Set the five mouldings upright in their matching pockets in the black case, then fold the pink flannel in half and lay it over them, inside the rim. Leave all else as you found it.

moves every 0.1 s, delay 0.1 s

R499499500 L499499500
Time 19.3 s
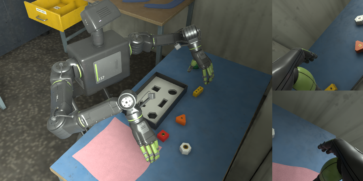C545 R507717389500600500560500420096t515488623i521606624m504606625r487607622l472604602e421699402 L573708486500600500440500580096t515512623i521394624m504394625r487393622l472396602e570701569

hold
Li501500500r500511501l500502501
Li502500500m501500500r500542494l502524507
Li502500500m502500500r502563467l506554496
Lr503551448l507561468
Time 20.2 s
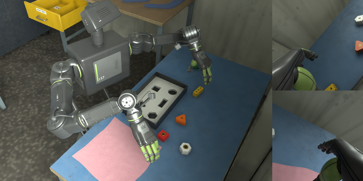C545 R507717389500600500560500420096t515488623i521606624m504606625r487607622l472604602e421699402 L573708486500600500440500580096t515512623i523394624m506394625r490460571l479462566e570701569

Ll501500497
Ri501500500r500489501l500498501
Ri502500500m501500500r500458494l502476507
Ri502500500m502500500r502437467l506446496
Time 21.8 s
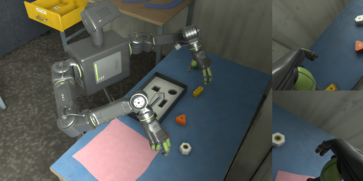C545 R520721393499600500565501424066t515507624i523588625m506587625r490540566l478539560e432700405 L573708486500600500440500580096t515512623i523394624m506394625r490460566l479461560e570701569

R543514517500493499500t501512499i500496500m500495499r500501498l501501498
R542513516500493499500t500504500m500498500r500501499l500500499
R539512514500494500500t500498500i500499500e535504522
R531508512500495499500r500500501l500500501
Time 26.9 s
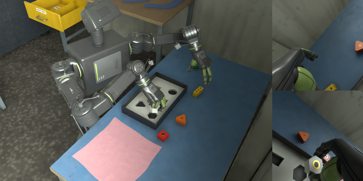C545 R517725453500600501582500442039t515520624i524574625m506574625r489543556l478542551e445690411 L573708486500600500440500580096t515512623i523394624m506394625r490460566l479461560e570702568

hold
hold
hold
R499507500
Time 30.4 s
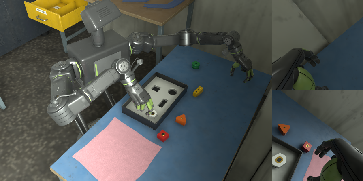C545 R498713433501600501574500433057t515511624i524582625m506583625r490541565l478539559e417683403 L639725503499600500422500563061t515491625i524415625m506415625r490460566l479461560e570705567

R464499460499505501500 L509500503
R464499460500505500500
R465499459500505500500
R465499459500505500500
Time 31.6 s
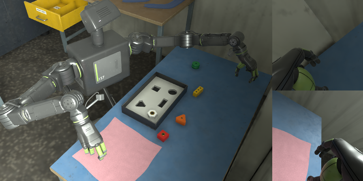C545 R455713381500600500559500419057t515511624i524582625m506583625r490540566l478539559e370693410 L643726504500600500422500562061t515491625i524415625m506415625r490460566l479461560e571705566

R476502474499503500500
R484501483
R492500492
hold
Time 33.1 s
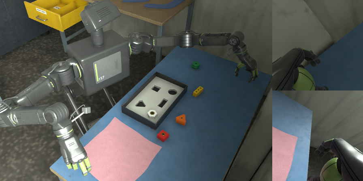C545 R445714369500600500556500417057t515511624i524582625m506583625r490540566l478539559e364695413 L643726505500600500422500562061t515491625i524415625m506415625r490460566l479461560e570705566

B483478525
B476467537
B470458546
B467453551
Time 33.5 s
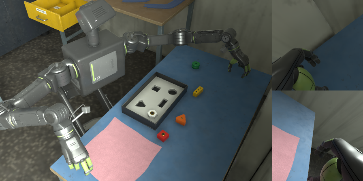C545 R444714369500600500563500422057t515511624i524582625m506583625r490540566l478539559e358695405 L630726522500600500416500555061t515491625i524415625m506415625r490460566l479461560e548705579

R500500499 B466452553
B468454551
L502501500 B472459546
B477467537
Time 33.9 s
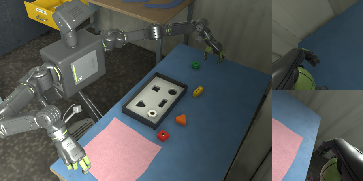C545 R442714369500600500573500432057t515511624i524582625m506583625r490540566l478539559e355695395 L605725546501600500410501543061t515491625i524415625m506415625r490460566l479461560e522705590

B484478525
B492490512
hold
hold
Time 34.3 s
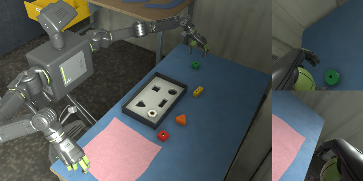C545 R441714369501600500578499438057t515511624i524582625m506583625r490540566l478539559e352695387 L589724559501600500406501535061t515491625i524415625m506415625r490460566l479461560e503705596

hold
hold
hold
hold
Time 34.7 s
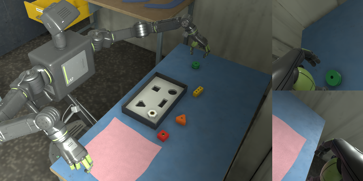C545 R443714369500600500578500438057t515511624i524582625m506583625r490540566l478539559e353695387 L591726559500600500406500535061t515491625i524415625m506415625r490460566l479461560e503705596

hold
hold
hold
L499507499t500501500i500499500m500499500
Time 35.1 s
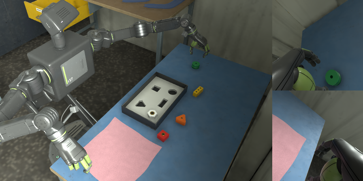C545 R443714369500600500578500438057t515511624i524582625m506583625r490540566l478539559e353695387 L590726559500600500406500535061t515491625i524415625m506415625r490460566l479461560e503705596

L499515497
L499522497
L500525497
L500522498
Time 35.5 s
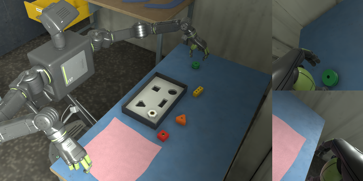C545 R443714369500600500578500438057t515511624i524582625m506583625r490540566l478539559e353695387 L590732558500600500406500535062t515492625i524415625m506415625r490460566l479461560e502707597

L499517498
L499514499
L499512500
L499506501
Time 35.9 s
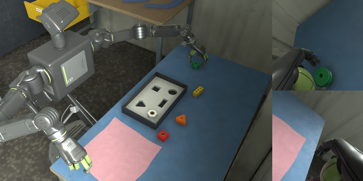C545 R443714369500600500578500438057t515511624i524582625m506583625r490540566l478539559e353695387 L591741557500600500406500535063t515492625i524414625m506415625r490460566l479461560e501710598

hold
hold
hold
L499499500t500489500i500512500m500512500
L499500500t500488500
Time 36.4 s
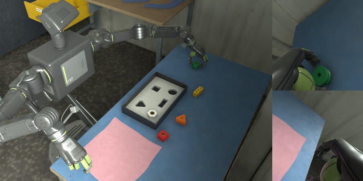C545 R443714369500600500578500438057t515511624i524582625m506583625r490540566l478539559e353695387 L591743557500600500406500535063t515492625i524414625m506415625r490460566l479461560e501710598

Lt500489500i500510500
Lt500498499i500499499m500499499
Lt501489498i499503499m500502498r500500498l500499498
L499497500t502480495i499508498m500508497r500500497l501500497
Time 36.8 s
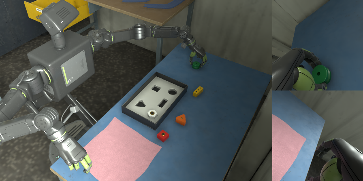C545 R443714369500600500578500438057t515511624i524582625m506583625r490540566l478539559e353695387 L591743557500600500406500535044t515483625i524424626m506424625r490460566l479461560e501710598

L499490500t502479496i499510499m500509498l501500497
L498479499t501477495i499515498m500514497r500500497l501500497
L497466498500503500500r500500497
L494459493500506500500i499515497l500500498
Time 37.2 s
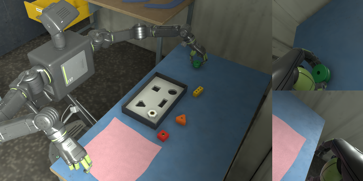C545 R443714369500600500578500438057t515511624i524582625m506583625r490540566l478539559e353695387 L591739557500600500406500535041t515480624i524424625m506425625r490460562l479461556e501709597

L484465479500507500500t501478495i499513498m500511497r500500497l500500498
L474478465500508500500t501480496i499511498m500510498l500500498
L469489458500510500500t501483496i499510498m500509498r500499497l500499498
L468496456500511500500t501484497i499509498m500508498e500500500
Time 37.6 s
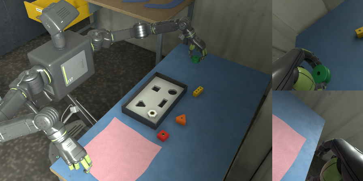C545 R443714369500600500578500438057t515511624i524582625m506583625r490540566l478539559e353695387 L584726548500600500411500545041t515481624i524425625m506426625r491460559l479461553e503707595

L467499455500511500500t501486497i499508498m500507498r499499498l500499499
L468499456500511501500t501486498i499507499r499499499l500499499
L467499455499511501500
L468498455499511500500r500499499l500499499
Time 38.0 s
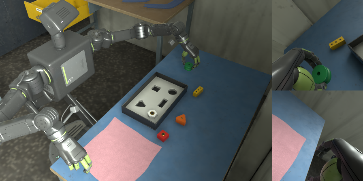C545 R443714369500600500578500438057t515511624i524582625m506583625r490540566l478539559e353695387 L570725529500600501419500559041t515482624i524425625m506426625r490459557l479459552e504708594

L468499455499511500500r500498499
L468499456500510500500
L469502459500508500500
L472505463500507500500
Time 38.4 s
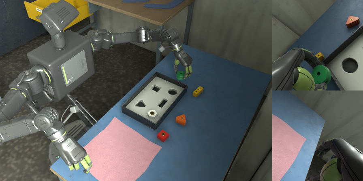C545 R443714369500600500578500438057t515511624i524582625m506583625r490540566l478539559e353695387 L556725509501600500430500571041t515482624i524425625m506426625r490457556l478458551e507711586

L479507472500505501500
L487506482499503501500
L493504492
hold
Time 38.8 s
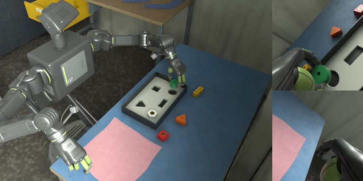C545 R443715369500600500578500438057t515511624i524582625m506583625r490540566l478539559e352695387 L547728496500600500436500577041t515482624i524425625m506426625r490457556l478458551e509713580

hold
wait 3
L500499501
Lt502486498
L500499501
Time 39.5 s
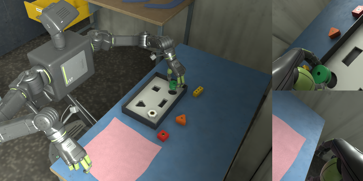C545 R443714369500600500578500438057t515511624i524582625m506583625r490540566l478539559e352695387 L547728495500600500436500577041t515482624i524425625m506426625r490457556l478458551e509714579

hold
hold
L499506502
L499513504
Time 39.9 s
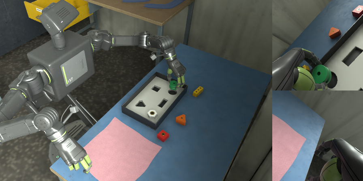C545 R443714369500600500578500438057t515511624i524582625m506583625r490540566l478539559e352695387 L547728495500600500436500577041t516482624i524425625m506426625r490457556l478458551e509714579

L500515504
L500513503
L499511502
L499509502e498500505
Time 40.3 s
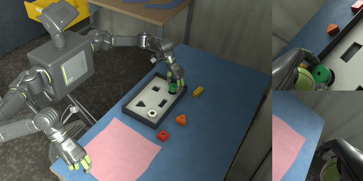C545 R443714369500600500578500438057t515511624i524582625m506583625r490540566l478539559e352695387 L547735496500600499436500577041t516482624i524425625m506426625r490457556l478458551e508716582

L500508501
L500507501
L499509501
L499508501
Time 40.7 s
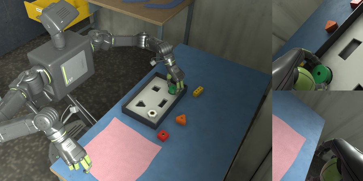C545 R443714369500600500578500438057t515511624i524582625m506583625r490540566l478539559e352695387 L547739497500600499436500577041t516482624i524425625m506426625r490457556l478458551e507717583

L500507501501500500500t500485497
hold
hold
hold
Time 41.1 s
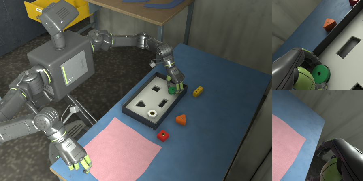C545 R443714369500600500578500438057t515511624i524582625m506583625r490540566l478539559e353695387 L547741497500600500436500577041t516482624i524425625m506427625r490457556l478458551e507717584

L500499501t500493499i500504499m500503499
L500498501t501500500i500501500m500501500
Lt500502500i500498500m500498500
L499497501t500504500i500496500m500496500
L499491501t499508500i500491500m500489500r500501502l500501501
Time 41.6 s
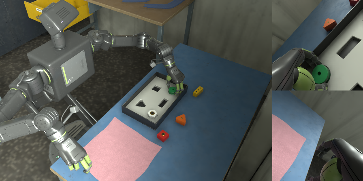C545 R443715369500600500578500438057t515511624i524582625m506583625r490540566l478539559e353695387 L547741497500600500436500577045t516484624i524424625m506426625r490457556l478458551e507717584

L500483501m500488500r500504504l501503503
L503473500500499500500t499504500m500490500r500501505l501502505
L509466500500498500500r500501503
L525473500500497500500m499500500r500499504l500500502
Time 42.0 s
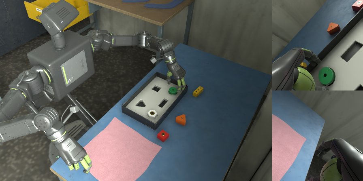C545 R443714369500600500578500438057t515511624i524582625m506583625r490540566l478539559e353695387 L549731497500600500435500576062t515491624i524416625m507413625r490459561l479461555e509714580

L540484501500496500500m500503500r500499503l500500502
L547494501500496500500r500499503
L549499501500496499500r500500502l500500502
L546503501500496499500
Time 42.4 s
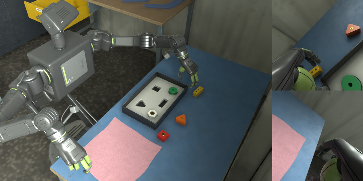C545 R443715369500600500578500438057t515511624i524582625m506583625r490540566l478539559e353695387 L566727497499600500431500572061t515491624i524416625m506415625r490458564l478461557e512712573

L540506501500497499500r500501501l500500502
L530506501500498498500r500501501
L520505501l501500501
L510503501500499499500r500501501
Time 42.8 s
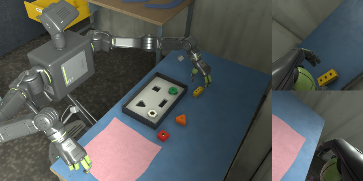C545 R443715369500600500578500438057t515511624i524582625m506583625r490540566l478539559e352695387 L581729496500600500428500570061t515491624i524416625m506415625r490459565l478461559e514709563

hold
hold
L499499501
L499500501t500494500i499506500m500506500
L499505501t500498500i499501500m500501500
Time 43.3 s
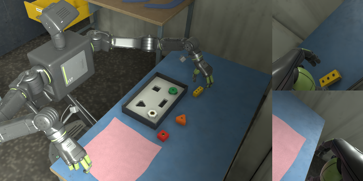C545 R443714369500600500578500438057t515511624i524582625m506583625r490540566l478539559e352695387 L583730497500600500428500569060t515491624i524416625m506416625r490460566l479461559e514709562

L499511501t500489499i499505499m500505499r500499498l500500499
L499515501t500496500i500505500m500505500r500499500l500500501
L499516502t500496500m500505500
L499515502t500497500i500504500m500504500r500500501l500500501
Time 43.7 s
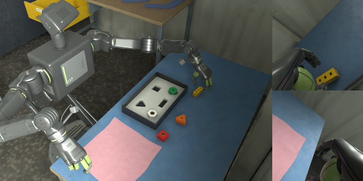C545 R443714369500600500578500438057t515511624i524582625m506583625r490540566l478539559e352695387 L583736497500600500428500569046t515483624i523422625m506422625r490459565l479461559e514711563

L499513501t500496500i500502500
L499511501t501486498i500506499m500506499r500500498l500500498
L499510501t500497500i500502500m500502500r500501500l500500499
Lt500490498i500507499m500506499r500500498l500500498
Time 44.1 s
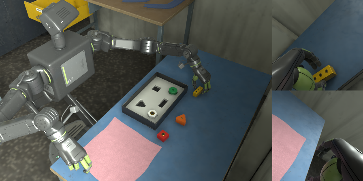C545 R443714369500600500578500438057t515511624i524582625m506583625r490540566l478539559e352695387 L583742497500600500428500569033t516475624i523427625m506427624r490459565l479461559e513715564

L499501500t499507501i500498501m500499501r500500501l500500501
hold
Lm500497501
Lt500495500i500507500m500506500
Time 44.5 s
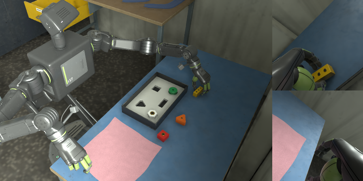C545 R443714369500600500578500438057t515511624i524582625m506583625r490540566l478539559e352695387 L583743497501600500428500569037t515479624i523426626m506427625r490460566l478461560e513715564

Lt500497500i500504500m500502500
Lt501489498i500506499m500505499r500500499l501500499
L500500501t500496500i500506500m500505500r499500500l501500500
Lm500505500
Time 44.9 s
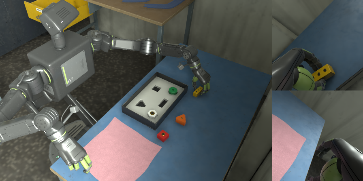C545 R443714369500600500578500438057t515511624i524582625m506583625r490540566l478539559e352695387 L583743497500600500428500569026t515473624i523432625m506431625r490460566l479461559e513715564

L499499501t499504501i500505500m500504500r500500501
L499498501i500500499m500505500
L499491501t501490498i499505499m500504499r500500499l500500499e502493500
L499482501t502480494i499509497m499507497r500500497l500500497
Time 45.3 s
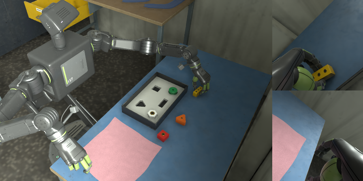C545 R443715369500600500578500438057t515511624i524582625m506583625r490540566l478539559e352695387 L583742497500600500428500569022t515474624i523437625m506437625r490460566l479461560e513714564

L499470500t503474491i498513496m499509495
L495462498500499500500t502477492m499510495r500500497l501500497
L482464493500497500500t502477492i498514495m500512495r500500497l501499497
L468472487500496500500m500511495
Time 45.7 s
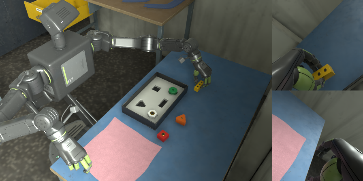C545 R443714369500600500578500438057t515511624i524582625m506583625r490540566l478539559e352695387 L580728495500600500426500568019t515471624i523437625m506437624r490460562l479461556e514709563

L459484483500496500500r500500497l500500498
L455494481500497500500l500500498
L453499481500497500500r500499497l500500498
L453499481500496500500e500502498
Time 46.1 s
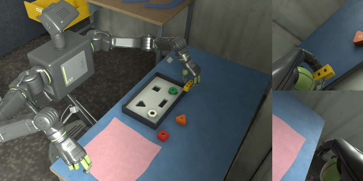C545 R443714369500600500578500438057t515511624i524582625m506583625r490540566l478539559e352695387 L563724488501600500423501564019t515471624i524438625m507437624r490460559l479460553e514710565

L453500481500496501500r500499498l500499498
L454499481500497501500
L457503482500498501500
L461506485500498500500m499511496r499499499l500499499
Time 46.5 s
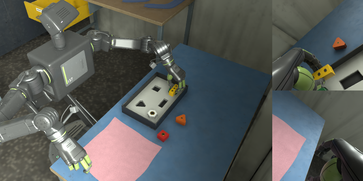C545 R443714369500600500578500438057t515511624i524582625m506583625r490540566l478539559e352695387 L543724480501600500420501560018t515471624i524438625m507437624r490459557l478459551e514711563

L471507489500498500500
L481506493
L491503497
hold
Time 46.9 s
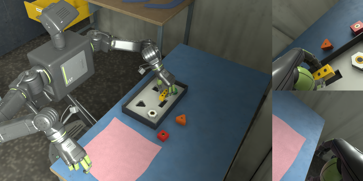C545 R443715369500600500578500438057t515511624i524582625m506583625r490540566l478539559e352695387 L531727475501600501419501558018t515471624i524438625m506438625r490458556l478458551e514714558

hold
L500506501498501501500
L500514501497501501500
L500517502497501500500
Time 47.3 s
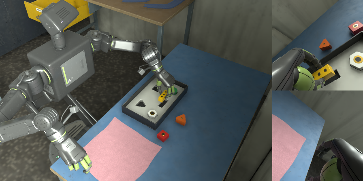C545 R443715369500600500578500438057t515511624i524582625m506583625r490540566l478539559e352695387 L532731475500600498419501559018t515471624i524438625m506438625r490458556l478458551e513716560

L500516501497501500500
L500513501
L500510501t502478493m499510496r500499499
L499509501
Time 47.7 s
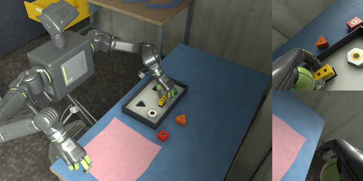C545 R443714369500600500578500438057t515511624i524582625m506583625r490540566l478539559e352695387 L532737475500600496420503559019t515471624i523438625m506438625r490458556l478458551e512720563

L499509501
L500509501
L500507501
L499504501
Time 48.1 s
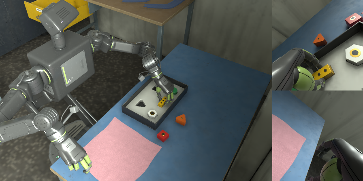C545 R443715369500600500578500438057t515511624i524582625m506583625r490540566l478539559e352695387 L532741475500600496419503559019t514471624i523438625m506438625r490457556l478458550e511722564

L499501501
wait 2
Lt501488497i499507498m500505498
L500500501t500499500i500500501m500501500
Lt500502500i500498500m500498500
L499499501t500504500i500496500m500496500
L499492501t500510500i500489500m500489500r500501502l500501501
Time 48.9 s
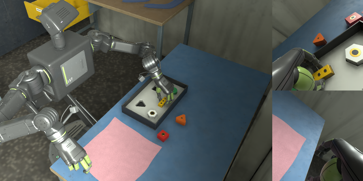C545 R443715369500600500578500438057t515511624i524582625m506583625r490540566l478539559e352695387 L532741475500600496419503559022t514473624i524437626m506437625r490457556l478458550e511722564

L500482501500501500500t501522500i500479500m500479500r500502506l501502505
L503471497500505500500t501516500m500483500r500501504l500501504e505485494
L507466491500510500500t501509500r500501503l501502504e506481489
L516473479501514499500t500501500i500497500r500501505l501501504e506483479
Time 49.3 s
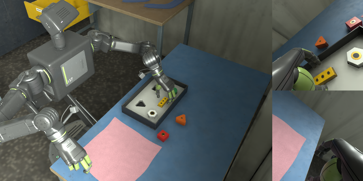C545 R443714369500600500578500438057t515511624i524582625m506583625r490540566l478539559e352695387 L533732474500600496423502564060t515492624i523416626m506417625r490459560l478460555e513716560

L524486468501516499500l501501504
L527495463501517500500r500500504
L528499462501518500500m501500500
L526503464501516499500l500500501
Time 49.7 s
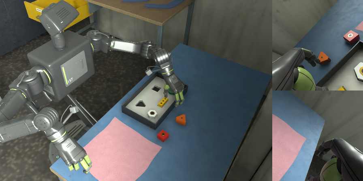C545 R443715369500600500578500438057t515511624i524582625m506583625r490540566l478539559e353695387 L541727461499600498438501578062t515492625i524415626m506416625r490460565l479461559e514712550

L524505467501513499500
L519505475500509499500
L513504484499506499500
L506503493
